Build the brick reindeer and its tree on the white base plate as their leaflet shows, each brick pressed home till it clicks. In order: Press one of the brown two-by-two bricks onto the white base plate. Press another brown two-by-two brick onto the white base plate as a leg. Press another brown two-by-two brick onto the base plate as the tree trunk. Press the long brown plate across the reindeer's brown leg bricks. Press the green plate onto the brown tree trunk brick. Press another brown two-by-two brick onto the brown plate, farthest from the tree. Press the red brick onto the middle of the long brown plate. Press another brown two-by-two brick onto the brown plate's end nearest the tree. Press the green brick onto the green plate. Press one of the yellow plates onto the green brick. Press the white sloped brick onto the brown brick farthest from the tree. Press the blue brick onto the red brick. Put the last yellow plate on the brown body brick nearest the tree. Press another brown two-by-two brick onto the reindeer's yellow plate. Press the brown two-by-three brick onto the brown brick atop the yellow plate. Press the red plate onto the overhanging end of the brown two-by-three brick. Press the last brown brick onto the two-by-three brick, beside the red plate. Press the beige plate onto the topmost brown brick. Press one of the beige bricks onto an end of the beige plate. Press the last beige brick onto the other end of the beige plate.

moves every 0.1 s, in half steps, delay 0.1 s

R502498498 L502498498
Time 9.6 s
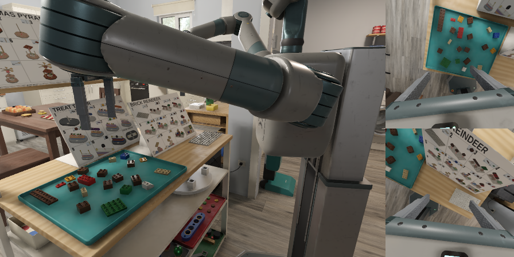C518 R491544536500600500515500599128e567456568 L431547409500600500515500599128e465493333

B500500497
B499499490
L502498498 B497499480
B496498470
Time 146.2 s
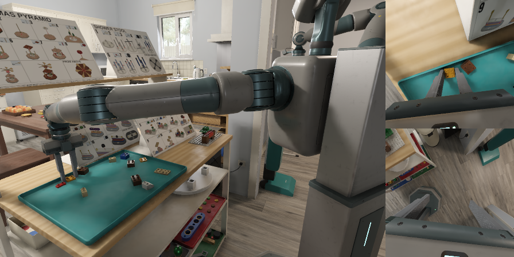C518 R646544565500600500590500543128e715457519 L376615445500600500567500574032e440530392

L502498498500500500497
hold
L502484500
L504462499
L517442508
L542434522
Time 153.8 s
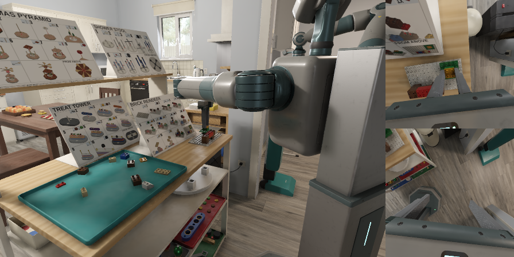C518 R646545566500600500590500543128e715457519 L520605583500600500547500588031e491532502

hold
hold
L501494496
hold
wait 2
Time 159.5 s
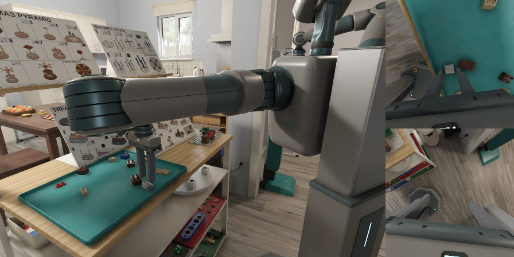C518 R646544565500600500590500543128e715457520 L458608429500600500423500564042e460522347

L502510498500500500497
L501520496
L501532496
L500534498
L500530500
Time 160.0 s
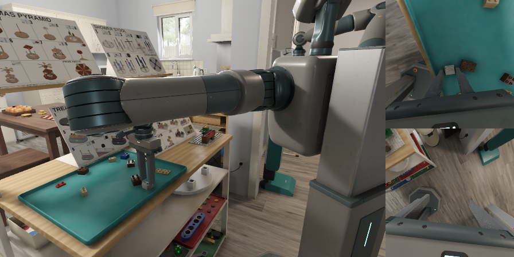C518 R646544565500600500590500543128e715457520 L458611429500600500423500564039e459522347

L502524500
hold
hold
L502500498
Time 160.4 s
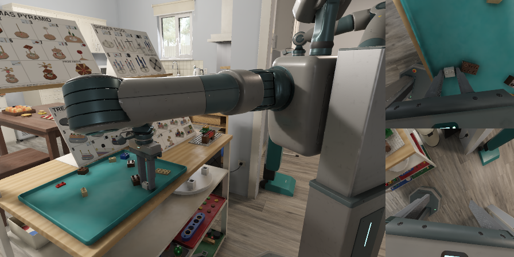C518 R646544565500600500590500543128e715457520 L458615429500600500424500564039e458522348

hold
hold
L502498498500502500461
hold
hold
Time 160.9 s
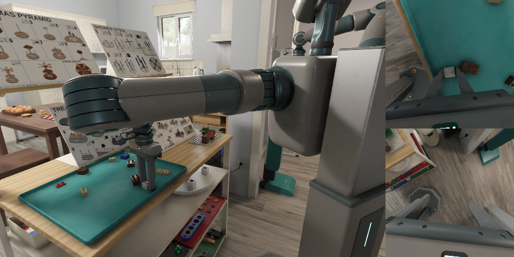C518 R646544565500600500590500543128e715457519 L458615429500600500424500565030e458522348

hold
L502486498
L502464500
L508450512502506500500
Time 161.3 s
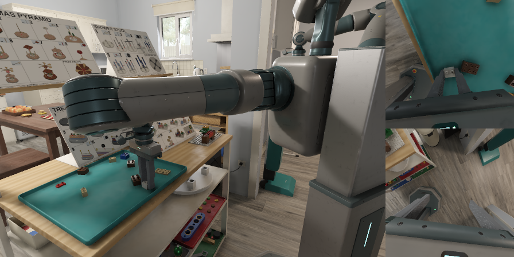C518 R646544565500600500590500543128e715457519 L458615429500600500424500565031e458522348

L518452531502518500500
L528466549500532500500
L534478561498544500500
L536486567500548500500
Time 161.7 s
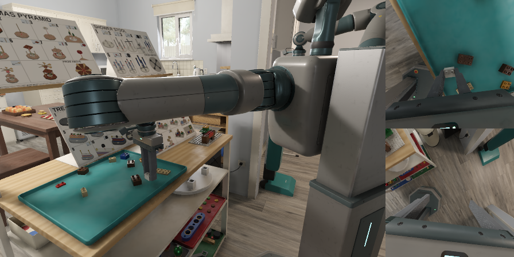C518 R646544565500600500590500543128e715457520 L461607436500600500434500575031e455522353

L537490565500550500500
L537492565500550500500
L537492565500550500500
L539492566500550500500
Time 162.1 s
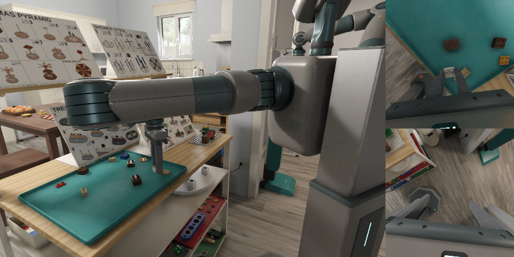C518 R646544565500600500590500543128e715457519 L466606445500600500454500589031e450524362

L538492568502550500500
L539492566502552500500
L537492565502552500500
L537492565500552500500e473506594
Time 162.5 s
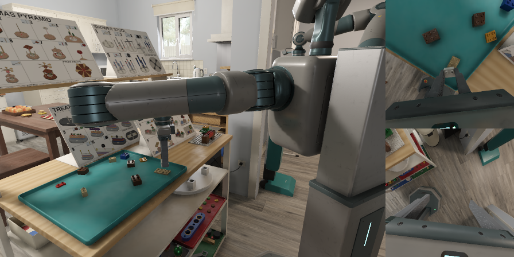C518 R646544565500600500590500543128e715457519 L472605456500600500481500598031e445526375

L536492567500550500500
L536492567500550500500
L536492567500550500500
L537492565500550500500
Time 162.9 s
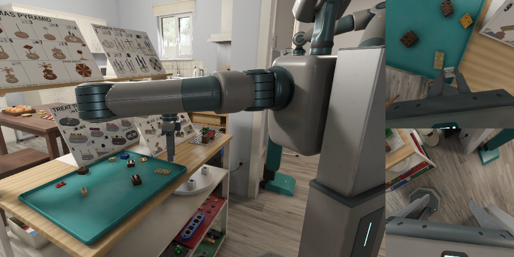C518 R646544565500600500590500543128e715457519 L478604467500600500509500600031e441527389

L539490566502550500500
L539492566502550500500
L537492565502550500500
L537492565500550500500
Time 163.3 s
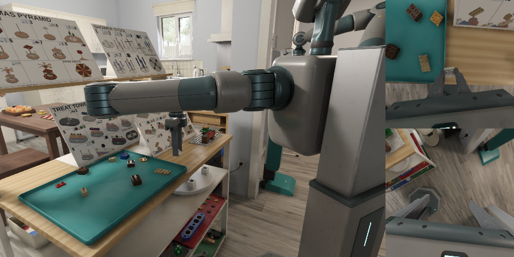C518 R646544565500600500590500543128e715457519 L484603478500600500536500593031e439529404

L537492565500550500500
L536490567500550500500e508496596
L536492567502552500500e509496588
L537492565502552500500e512494587
